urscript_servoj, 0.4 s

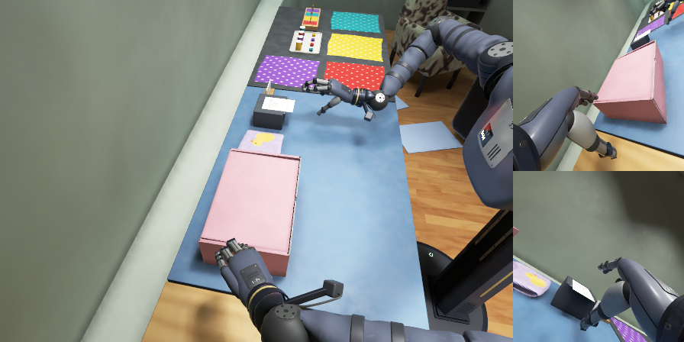R joints 60 77 -103 119 -55 -61 130, 543 -337 915, 84 -1 -55, 55 0 84, 96, tips 15 -13 123, 24 106 124, 6 106 125, -10 40 66, -21 39 59. L joints 103 63 -119 70 -20 48 102, 627 369 967, 21 -27 -94, -58 74 -34, 96, tips 15 12 123, 21 -105 124, 4 -107 125, -13 -107 122, -28 -105 102. Torso joints 657. Base. Camera 551 648 1588, 14 -66 -73, -98 -19 -1
servoj([1.0481, 1.3420, -1.7925, 2.0778, -0.9682, -1.0601, 2.2668]) # right
rq_move(0) # right
set_thumb([0.015, -0.013, 0.123]) # right
set_index([0.024, 0.106, 0.124]) # right
set_middle([0.006, 0.106, 0.125]) # right
set_ring([-0.010, 0.040, 0.066]) # right
set_little([-0.021, 0.039, 0.059]) # right
servoj([1.8028, 1.0913, -2.0827, 1.2133, -0.3476, 0.8303, 1.7771]) # left
rq_move(0) # left
set_thumb([0.015, 0.012, 0.123]) # left
set_index([0.021, -0.105, 0.124]) # left
set_middle([0.004, -0.107, 0.125]) # left
set_ring([-0.013, -0.107, 0.122]) # left
set_little([-0.028, -0.105, 0.102]) # left
set_torso([0.657])
set_base([0.000, 0.000, 0.0000])

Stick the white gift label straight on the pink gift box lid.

servoj([1.0379, 1.3126, -1.7888, 2.0236, -0.9887, -1.0578, 2.3005]) # right
rq_move(38) # right
set_thumb([0.015, -0.001, 0.124]) # right
set_index([0.024, 0.094, 0.125]) # right
set_middle([0.006, 0.094, 0.125]) # right
set_ring([-0.010, 0.041, 0.066]) # right
set_little([-0.021, 0.039, 0.060]) # right
set_index([0.020, -0.106, 0.124]) # left
set_ring([-0.013, -0.106, 0.122]) # left
set_little([-0.028, -0.104, 0.103]) # left
set_base([0.000, 0.000, -0.0002])
